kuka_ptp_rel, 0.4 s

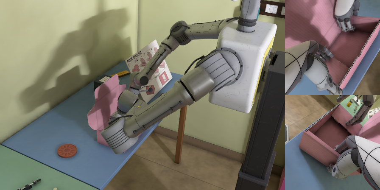R joints 67 35 -106 82 104 -22 -47, 589 -100 24, 4 -10 -99, -2 99 -10, 3, tips 17 41 132, 23 60 133, 6 60 132, -11 60 130. L joints 40 41 -77 110 26 -66 61, 521 97 85, -20 9 -97, -89 39 22, 93, tips 10 4 134, 25 -105 135, 7 -105 135, -11 -107 131. Torso joints 900. Base. Camera -143 1184 1051, 39 -77 -51, -88 -48 3

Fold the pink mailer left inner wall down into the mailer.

R: PTP_REL {A1 -0.07, A2 -0.04, A3 0.03, A4 -0.08, A5 0.02, A6 0.00, A7 -0.08}
R: GRIP(0.0)
L: PTP_REL {A1 4.10, A2 2.53, A3 -4.03, A4 -1.82, A5 5.53, A6 8.70, A7 -14.14}
L: GRIP(87.9)
L: SET_thumb({thumb_x 0.5, thumb_y -2.2, thumb_z -0.4})
L: SET_index({index_x 0.0, index_y 1.9, index_z 0.2})
L: SET_middle({middle_x 0.0, middle_y 2.4, middle_z 0.0})
L: SET_ring({ring_x 0.4, ring_y 2.9, ring_z 0.0})
